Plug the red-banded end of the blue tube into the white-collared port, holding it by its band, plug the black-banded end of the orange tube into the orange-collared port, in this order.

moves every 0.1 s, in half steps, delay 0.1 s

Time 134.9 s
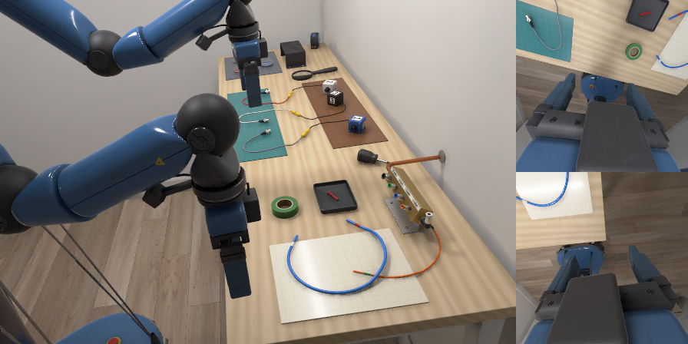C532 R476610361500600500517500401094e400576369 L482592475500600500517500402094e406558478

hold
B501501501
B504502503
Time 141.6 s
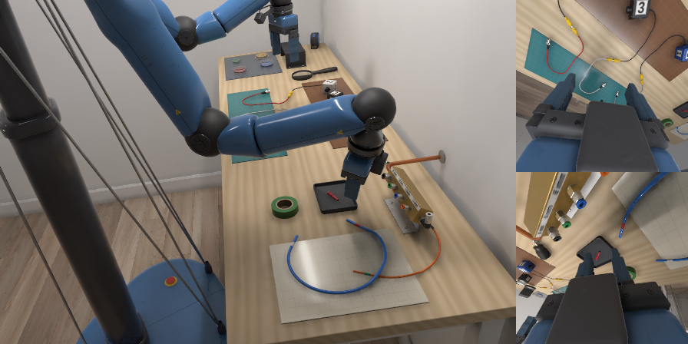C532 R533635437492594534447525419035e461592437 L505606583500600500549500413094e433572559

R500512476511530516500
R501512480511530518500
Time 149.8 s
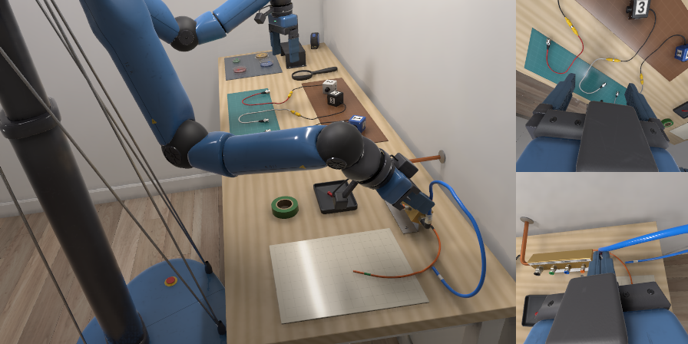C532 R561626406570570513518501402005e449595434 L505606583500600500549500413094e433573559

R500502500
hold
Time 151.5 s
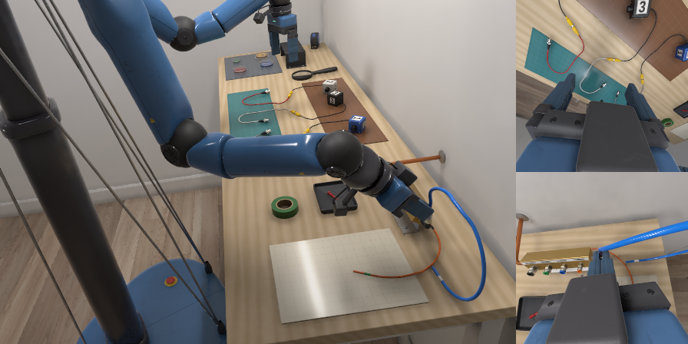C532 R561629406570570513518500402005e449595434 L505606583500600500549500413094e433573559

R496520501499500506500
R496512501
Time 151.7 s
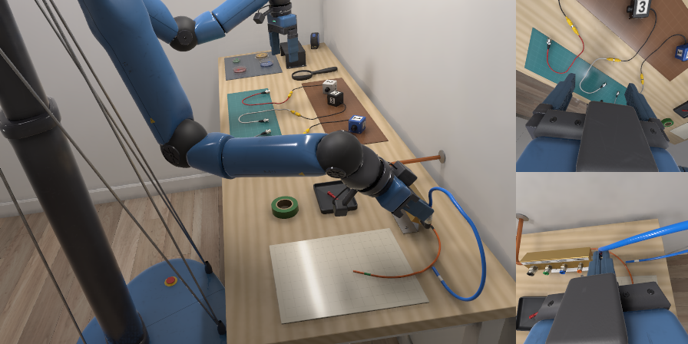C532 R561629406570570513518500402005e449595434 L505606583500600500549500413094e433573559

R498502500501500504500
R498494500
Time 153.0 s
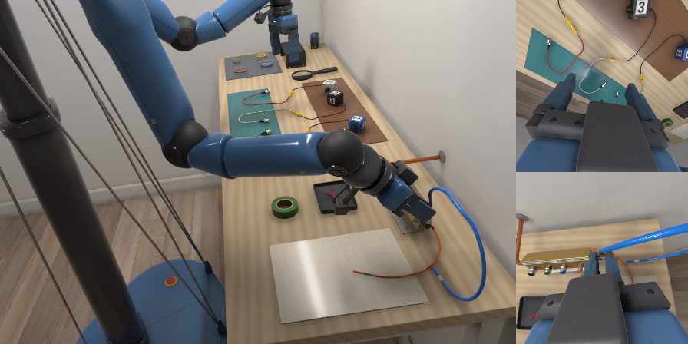C532 R561629406569571513518501402023e449595434 L505606583500600500549500413094e433573559

hold
R496500501
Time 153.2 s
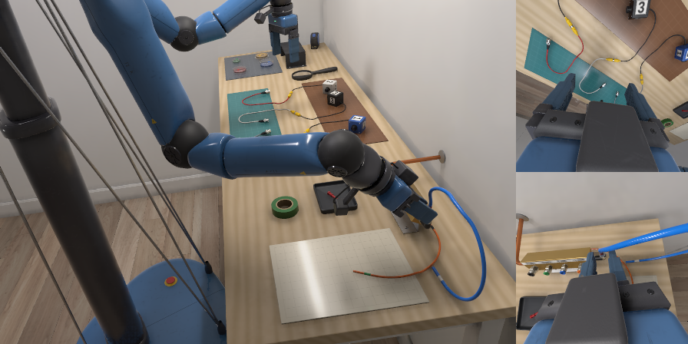C532 R561629406569571513518501402026e449595434 L505606583500600500549500413094e433573559

R488498498
R475496496
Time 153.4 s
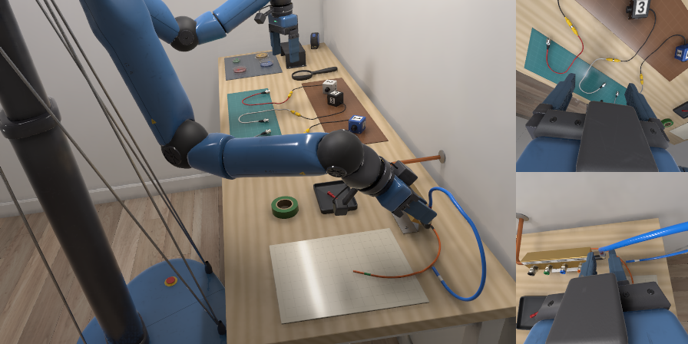C532 R560629406569571513518501402026e449595434 L505606583500600500549500413094e433573559

R459502487501508504500
R447512476499518508500
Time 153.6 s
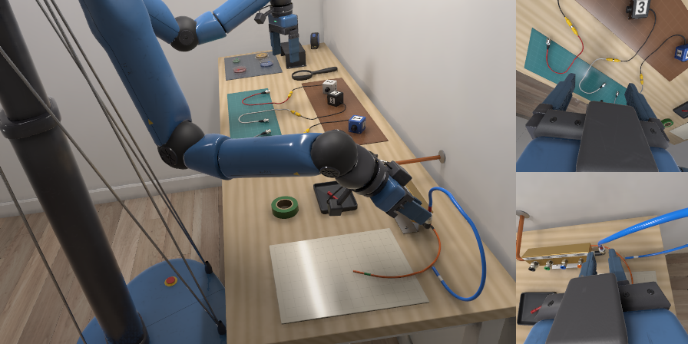C532 R557629405569571512517501401026e447596435 L505606583500600500549500413094e433573559

R446524470500526510500
R450530468500530510500
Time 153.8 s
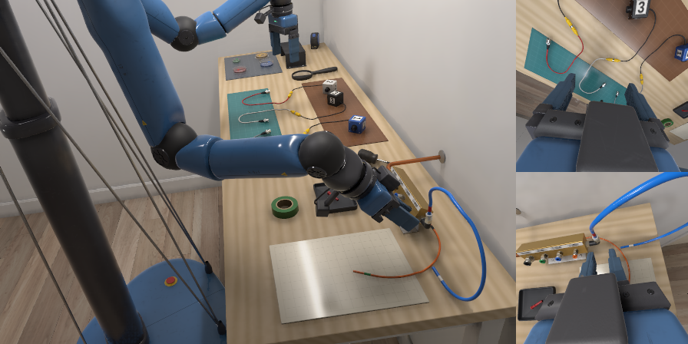C532 R551631402567574507508501400026e443597437 L505606583500600500549500413094e433573559

R452534465500532512500
R452532465500532512500
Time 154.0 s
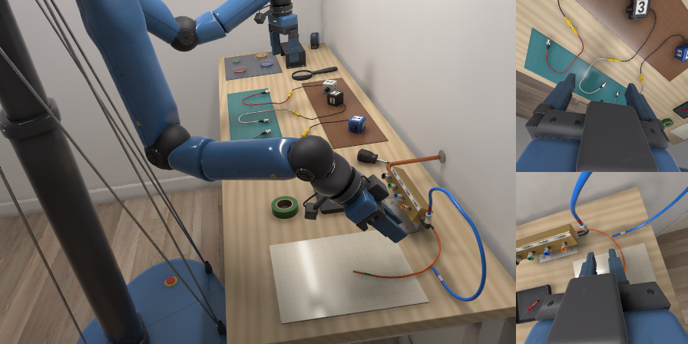C532 R545634399565576499496501400026e439598438 L505606583500600500549500413094e433573559

R456530469500530510500
R461526474500526510500
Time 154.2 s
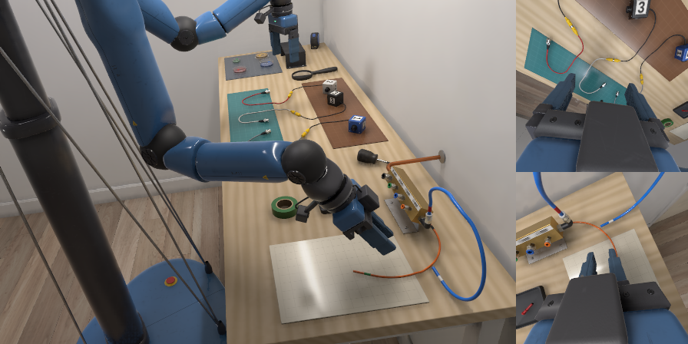C532 R540638395561579491484501401026e436598440 L505606583500600500549500413094e433573559

R473518482499518508500
R484510488499510504500
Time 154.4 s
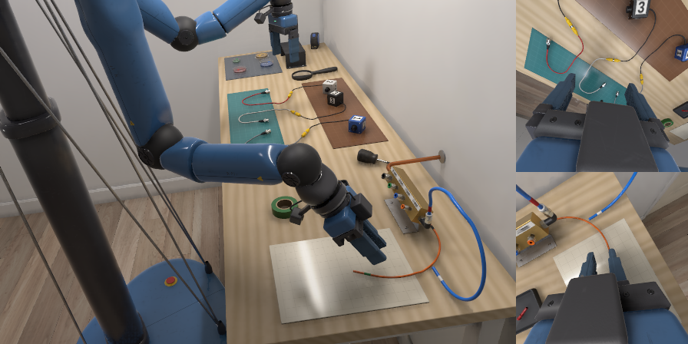C532 R536641392557581486475500403026e434598441 L505606583500600500549500413094e433573559

R491506495
R498502498500502502500
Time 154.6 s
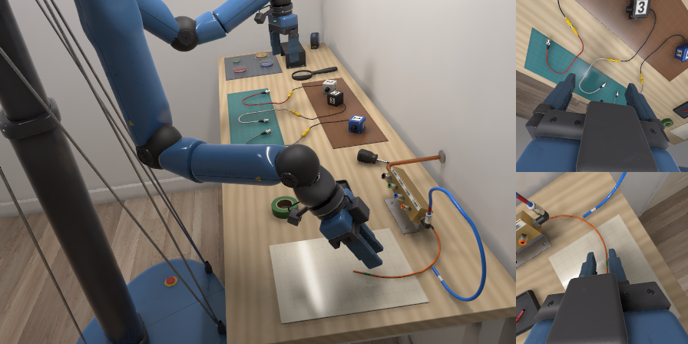C532 R534642391555582484472500404026e434598441 L505606583500600500549500413094e433573559

hold
hold
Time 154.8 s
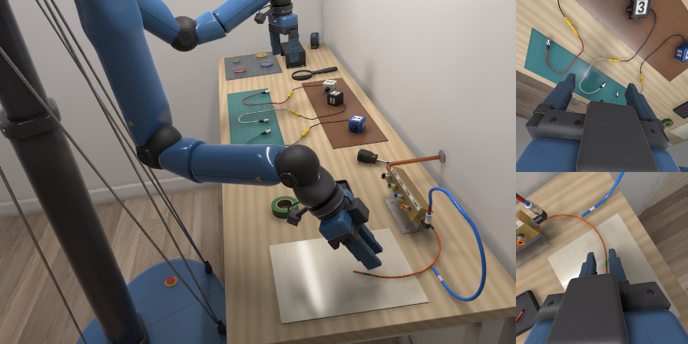C532 R534642391555582484472500404026e434598441 L505606583500600500549500413094e433573559

R498506498500504500494
R497514496500510500500
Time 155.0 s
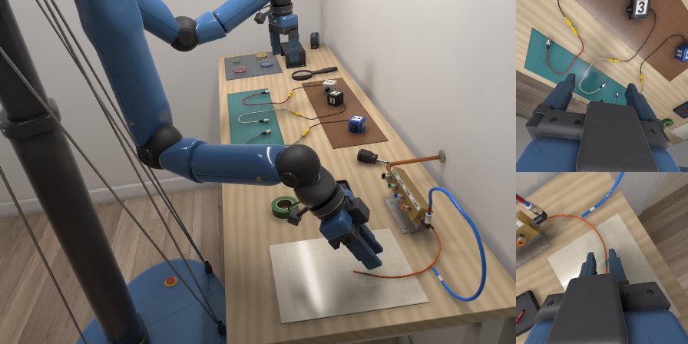C532 R534642391554582483470500404026e434598441 L505606583500600500549500413094e433573559

R497526496500514500500
R497532496500514498500
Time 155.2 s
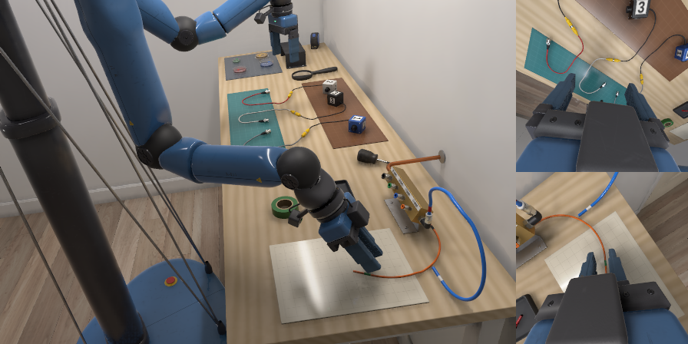C532 R534644391554582481467500406023e433599441 L505606583500600500549500413094e433573559

R497528496500510500500
R498520498500504500500
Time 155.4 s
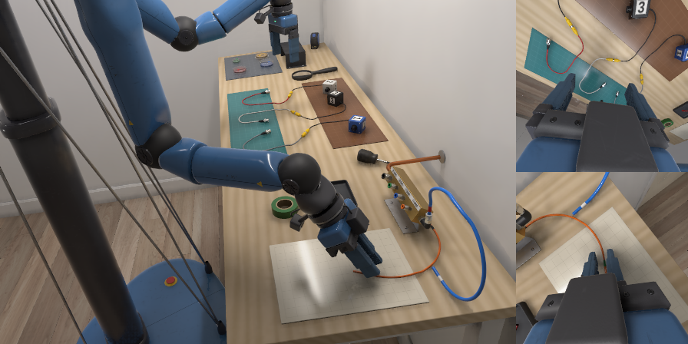C532 R534648390553582478462500407020e433599442 L505606583500600500549500413094e433573559

R500510498
hold
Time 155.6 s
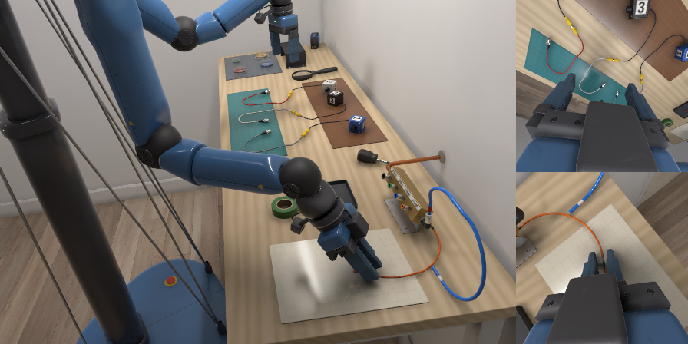C532 R534650390553582478461500408020e433599442 L505606583500600500549500413094e433573559

R500502500500500500480
hold
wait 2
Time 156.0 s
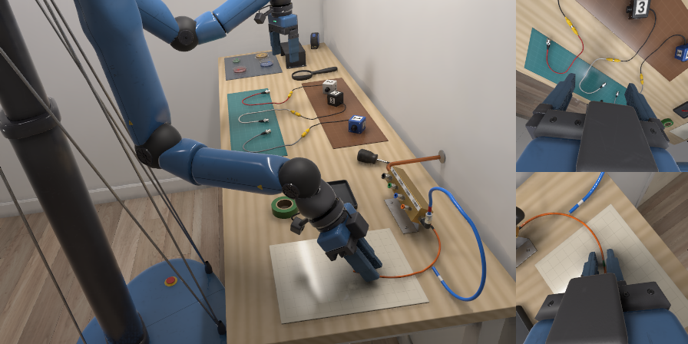C532 R534649390553582478461500408020e433599442 L505606583500600500549500413094e433573559

hold
hold
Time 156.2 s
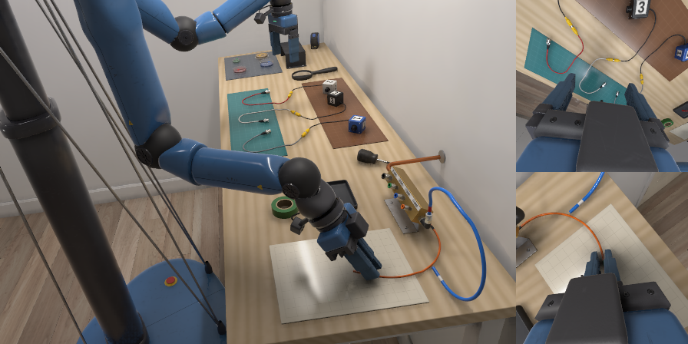C532 R534649390553582478461500408003e433599442 L505606583500600500549500413094e433573559

hold
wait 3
R498490500500502500500
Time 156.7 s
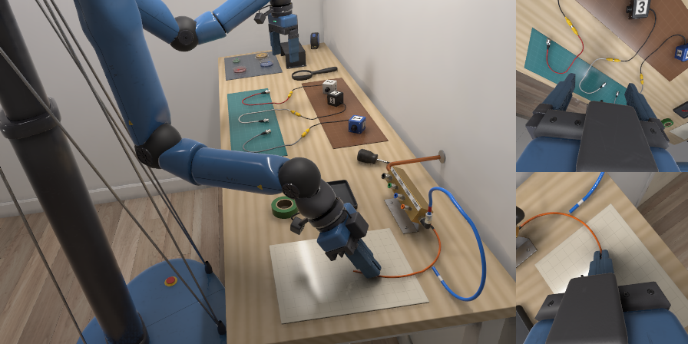C532 R534649390553582478461500408002e433599442 L505606583500600500549500413094e433573559

R494478501500506500500
R487464506500516500500
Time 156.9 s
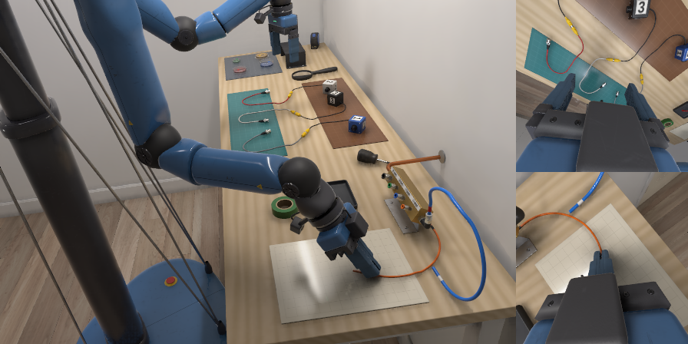C532 R533648390553582477460500408002e432599442 L505606583500600500549500413094e433573559

R478458512500526500500
R470462517500530500500
